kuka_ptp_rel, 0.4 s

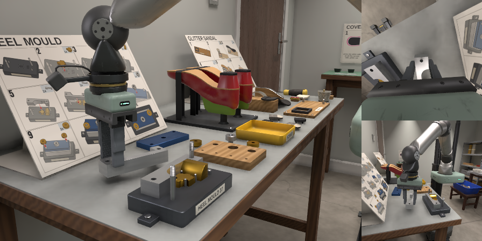R joints 38 53 -12 72 11 55 148, 494 -456 849, 1 0 -100, -34 -94 0, 36. Torso joints 497. Camera 919 -36 1060, -82 -52 -24, -54 84 -1

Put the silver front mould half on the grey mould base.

PTP_REL {A1 -4.05, A2 -8.95, A3 2.03, A4 7.25, A5 -3.30, A6 1.52, A7 -2.60}
GRIP(25.4)
